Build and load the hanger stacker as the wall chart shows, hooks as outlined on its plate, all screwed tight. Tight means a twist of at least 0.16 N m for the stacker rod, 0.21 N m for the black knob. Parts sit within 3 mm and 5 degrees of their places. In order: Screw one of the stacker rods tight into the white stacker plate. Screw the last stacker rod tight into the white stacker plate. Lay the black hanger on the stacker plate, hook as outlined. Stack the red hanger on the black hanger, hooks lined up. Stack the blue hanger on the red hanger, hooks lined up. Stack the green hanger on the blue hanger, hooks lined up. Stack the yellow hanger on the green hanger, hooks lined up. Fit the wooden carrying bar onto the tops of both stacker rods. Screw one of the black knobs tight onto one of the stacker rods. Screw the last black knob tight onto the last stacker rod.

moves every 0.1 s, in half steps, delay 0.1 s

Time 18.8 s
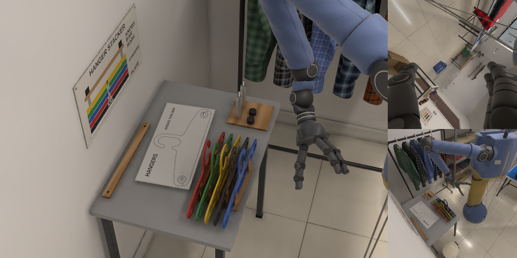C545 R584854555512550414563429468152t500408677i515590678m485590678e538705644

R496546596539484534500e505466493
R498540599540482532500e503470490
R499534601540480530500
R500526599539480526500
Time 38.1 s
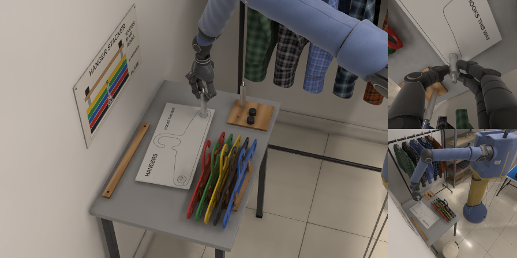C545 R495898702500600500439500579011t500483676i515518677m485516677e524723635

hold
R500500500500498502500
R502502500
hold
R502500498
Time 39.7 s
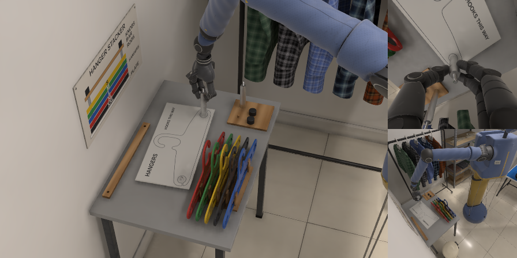C545 R495898702498600500445499583011t500484676i515518677m485516677e525722635

R498496498500596500500t500517492i500487495m500488495
R498498498500604500500t500517493m500489496
R498498498500604500500t500516493i500487496
R498498500500604500500i500488496
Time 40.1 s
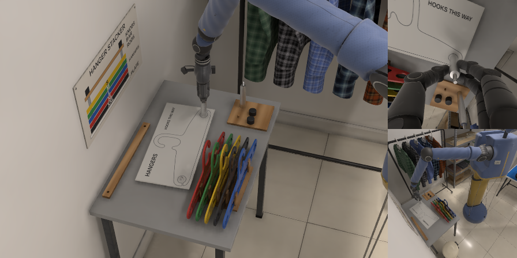C545 R494898702500600501509499600012t500483676i515518677m485517677e527721638

R498498500500602500500m500489496
R500498500500600500500t500515494
R500498500500602500500
R500498500498600502500m500490496
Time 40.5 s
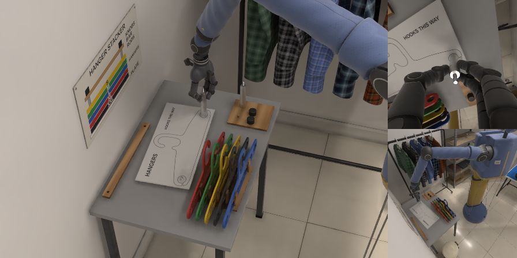C545 R494898702500600501576499565012t500483676i515519678m485517677e530720640

R502498500500600502500
R502498500500600500500
R502498500500600500500
R504498501500602500500
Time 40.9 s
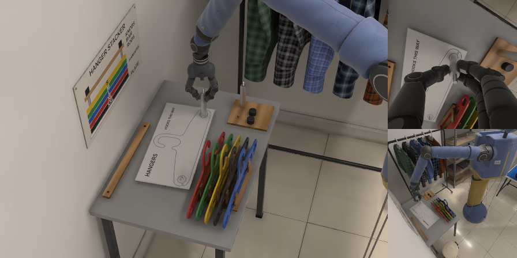C545 R493898703500600500600500497012t500483676i515519678m485517677e532720643

R504498501500602500500
R504498499500600500500
R504498499500600500500
R506498499500600500500
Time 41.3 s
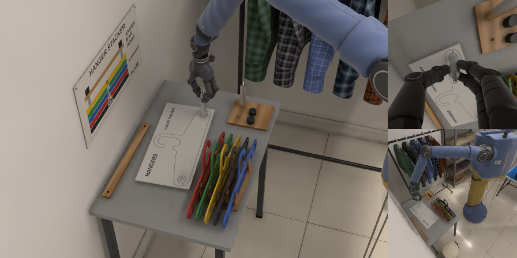C545 R494898704500600500570500429012t500483676i515518678m485517677e535720645

R507498497502600500500
R507498497502602500500
R505498495500604500500
R505498495500604500500e516522516
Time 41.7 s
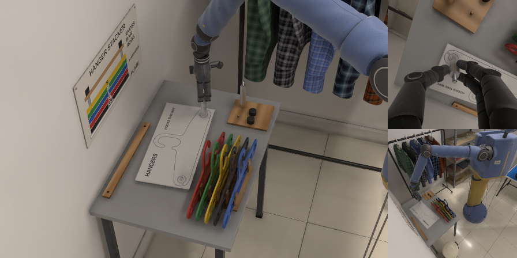C545 R494898704500600500503500400012t500483676i515518678m485517677e538720648

R505498495500606500500
R505498493500606500500
R505498493500604500500
R503498490500604500500
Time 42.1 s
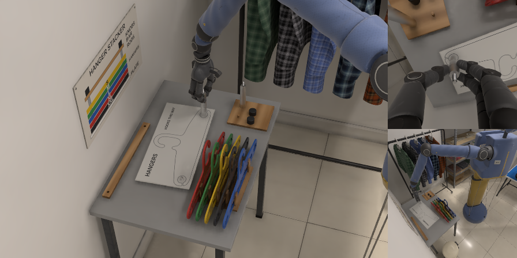C545 R495898704500600500431500427012t500483676i515518678m485517677e542720651

R503498490500606500500
R501498490500606500500
R499498490500604500500
R499498490500604500500
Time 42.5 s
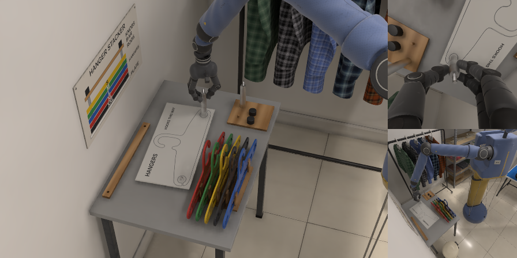C545 R496898704500600500400500497012t500483676i515518678m485517677e546720654

R498498490500604500500
R498498490500606500500
R497498492500578500500
R497498493500536500500
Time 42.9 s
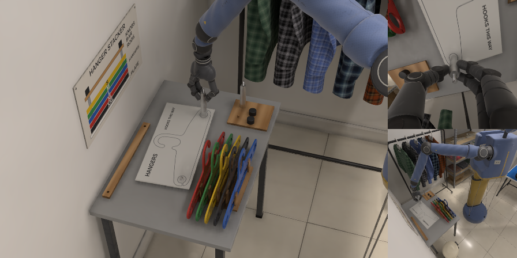C545 R496898703500600500427500568012t500483676i515518678m485517677e551721657

R499498494
hold
R500496498500500500500
hold
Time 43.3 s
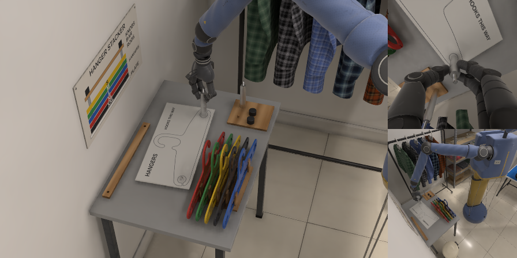C545 R496898703500600500439500579012t500483676i515519678m485517677e552721658

hold
hold
hold
R500494498500500500500
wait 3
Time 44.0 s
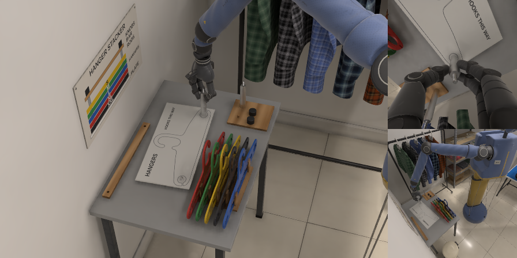C545 R496898703500600500440500580012t500483676i515519678m485517677e552721658

R501498496500496500500t500510496i500492497m500493497
R501500496500492500500t500502499i500498499m500498499
R501498496500484500500t500499500i500501500m500501500
R500498498500472500500t500497500i500502500m500502500
R500500498500442500500t500496500i500503500m500503500
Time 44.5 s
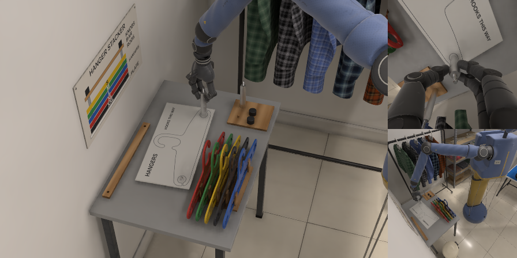C545 R496898703500600500436500577015t500482677i515520678m485518677e551721658

R502500500500410500500t500493500i500505500m500505500
R504498503500394500500t500494500m500506500
R506496503500392500500i500502500m500506500
R504494503500392500500m500502501
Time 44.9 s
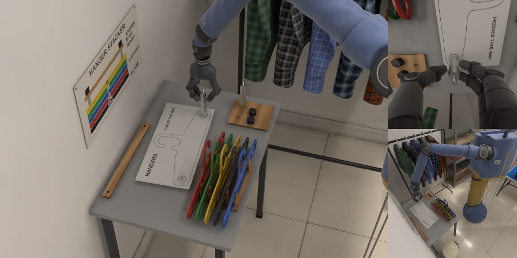C545 R496898703500600500404500529026t500476677i515525678m485524677e548721655

R503494505500394500500m500499500
R501496504500396500500m500498500
R501498504498396500500m500499500
R500498502498398500500
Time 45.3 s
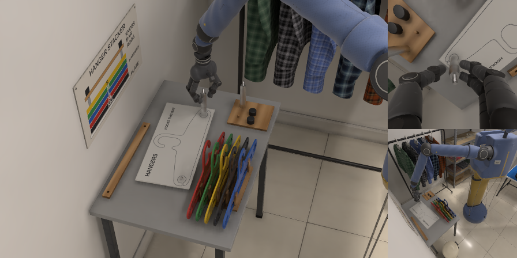C545 R496898704500600500412500452029t500474677i515525678m485525678e543720652

R500496500500396502500
R500496500500398502500
R498496500500400500500
R498498498500398500500
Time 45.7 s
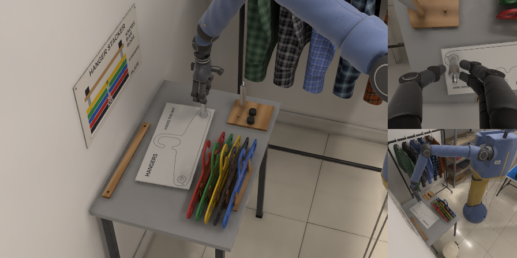C545 R495898704500600500469500405029t500474677i515525678m485525678e540720649

R500498498500396500500
R500496498500398500500
R500496498500400500500
R498496498500398502500
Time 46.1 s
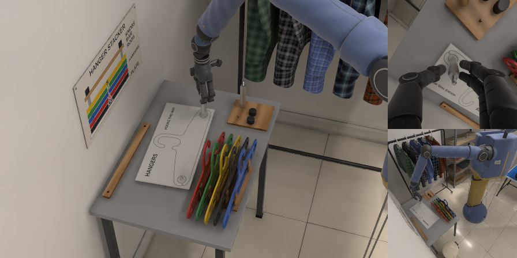C545 R495898704501600500544500410029t500474677i515525678m485525678e536721646

R501496496498398502500
R503496496498398500500
R503496496500398500500
R501496496500396502500
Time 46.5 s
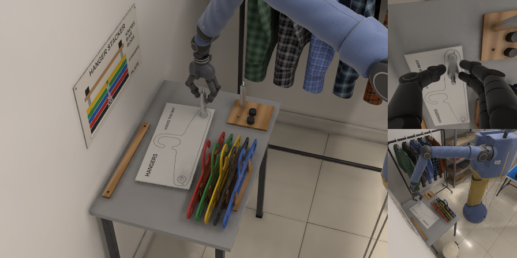C545 R494898704500600500593499464029t500474677i515525678m485525678e533721644

R503496496500398500500
R505496497500400500500
R505496497500400500500
R505496497498398500500
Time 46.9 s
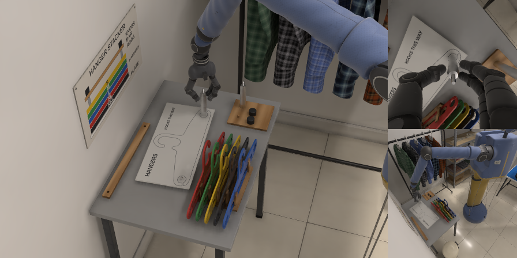C545 R494898703500600500592500539029t500474677i515525678m485525678e530721641

R505496497498398500500
R504498499500398502500
R506498499500400502500
R506496499500398500500
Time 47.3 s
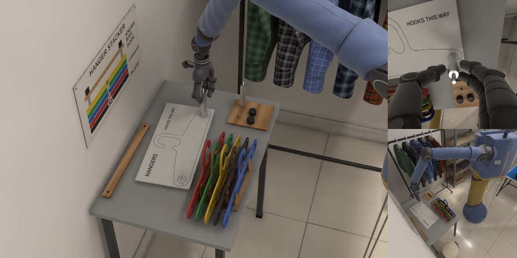C545 R495898702500600500540500592029t500474677i515525678m485525678e528722639

R506496501500398500500
R506496501498400500500
R506496501498398500500
R506496501500414500500
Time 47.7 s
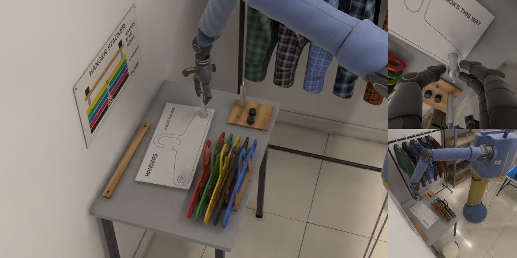C545 R495898702500600500467500594029t500474677i515525678m485525678e525723636

R504498499500452500500
R502496498
hold
hold
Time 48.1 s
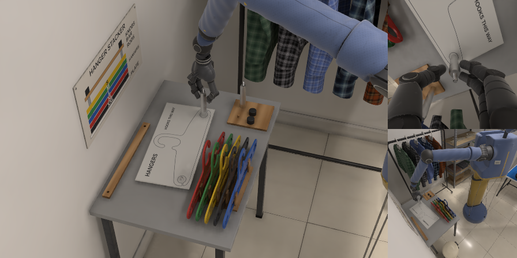C545 R496898703501600500432500573029t500474677i515525678m485525678e523724634

hold
Rt500502500i500498500m500498500
Rt500505500i500496500m500495500
R502498500500502502500i500496500
Rt500505500i500496500m500495500
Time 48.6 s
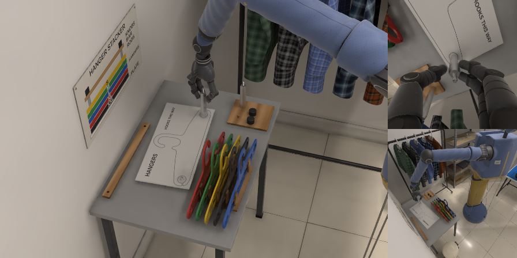C545 R496898703500600500432500574023t500477677i515523678m485522678e523724634

R504496499500504500500t500505500i500495500m500495500
R504496499500506500500t500505500i500501500m500495500
R502496498500516500500t500499500m500495500
R502498498500532500500m500495500
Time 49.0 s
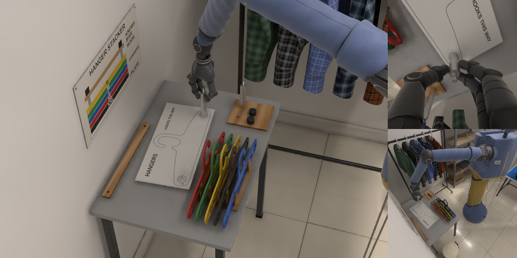C545 R496898703500600500435500576016t500481677i515522678m485517678e523724635

R500498498500560500500t500505498i500495499m500498499
R500498498500588500500t500511496i500492498m500495497
R500496498500600500500t500516494i500488496m500491495
R498496498502602500500t500517493i500488496m500490496
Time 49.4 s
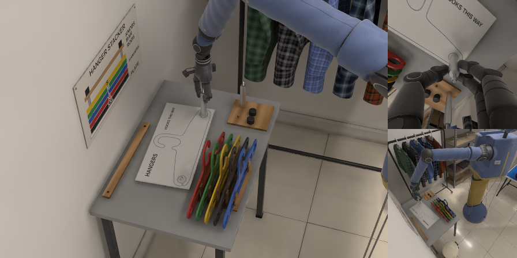C545 R495898702500600500481500598013t500482676i515521678m485514677e525723636

R498496500502604500500m500492497
R498496502502604500500
R497496504500604500500
R497496506500604500500
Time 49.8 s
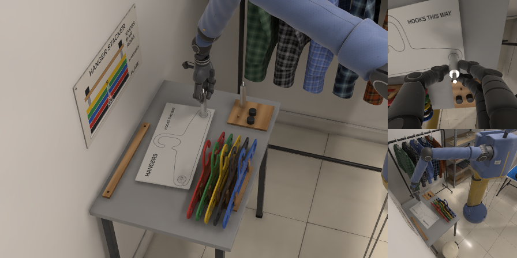C545 R495898702500600500555500584012t500482676i515520678m485513676e528722639

R499496506502602500500
R501496506502602500500
R501496508502604500500
R503496508502604500500
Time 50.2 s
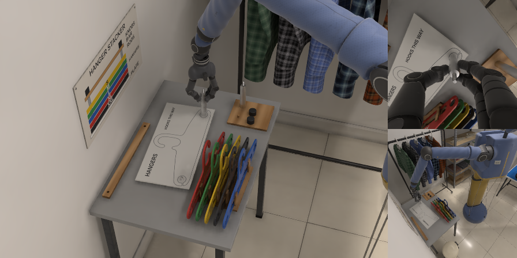C545 R494898702500600499597500523012t500483676i515520678m485513676e530721641

R505496509502606500500e519518521
R507496507500604498500
R509496507500604498500
R509498507502604500500
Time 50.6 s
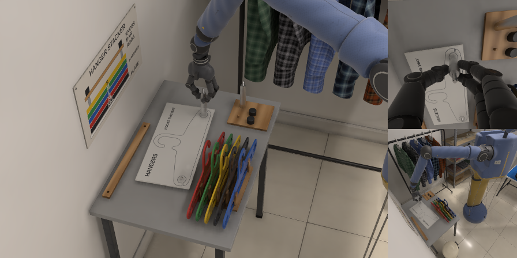C545 R493898703500600499585500448012t500483676i515520678m485513676e534721644

R511496506502604500500i500488496m500494498
R512496504502604498500
R514498504500604498500
R514496502500602500500
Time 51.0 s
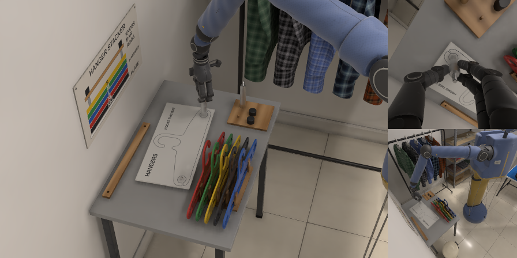C545 R494898704500600500525500403012t500483676i515520678m485513677e537721647

R514496500500602498500
R514498498500602498500
R513498496500604498500
R511496494500604498500
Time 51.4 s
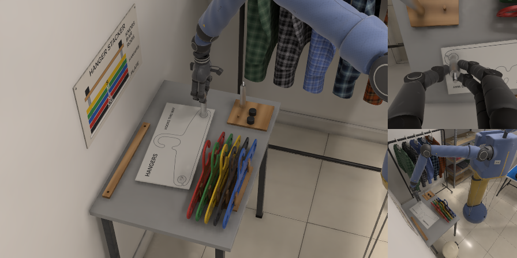C545 R495898705500600500451500413012t500483676i515521678m485513677e540720649

R511498494500604500500
R509498491500602500500
R507496491500602498500i500486495e516522514
R505498491500604498500
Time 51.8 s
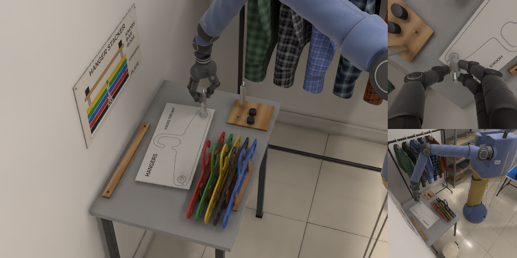C545 R496898704499600500404499472012t500483676i515521678m485514677e543720652

R503498490500604500500
R501496490500602500500
R499496490500604500500
R497498492500602500500
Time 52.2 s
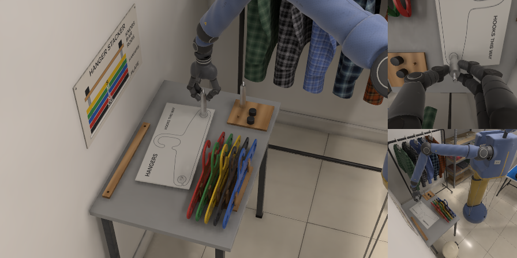C545 R496898704500600500412500547012t500483676i515521678m485514677e548721655

R497496492500568500500
R499496494
hold
hold
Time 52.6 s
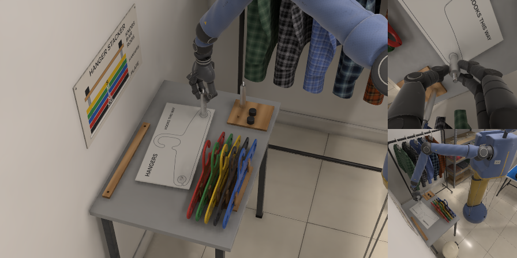C545 R496899703500600500437500578012t500483676i515521678m485514677e551722657

R500496498500500500500
hold
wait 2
R499496496500496500500t500510496i500491497m500496499
R497496495500494500500t500502499i500498499m500499500
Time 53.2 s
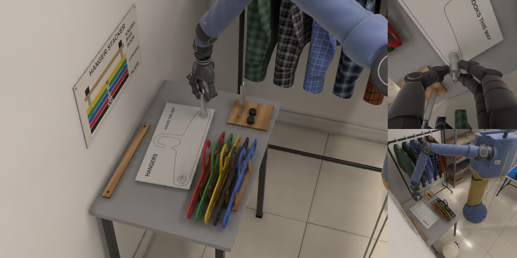C545 R496899703500600500437500578012t500483676i515521678m485514677e551722657

R497496495498488500500t500499500i500501500m500501500
R499498496498474500500t500498500i500502500m500503500
R500498498500440500500t500497500i500503500m500504500
R500498498500410500500t500494500i500505500m500508500
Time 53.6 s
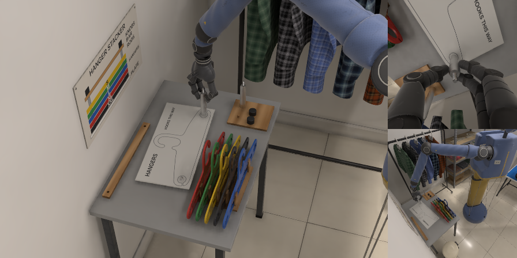C545 R496898703500600500430500572015t500481676i515523678m485515677e550722657

R502496498500396500500t500494500i500504500m500509501
R502496500500390500500i500501500m500508501
R503496505500394500500i500498500
R501496504498394500500t500499500m500501500
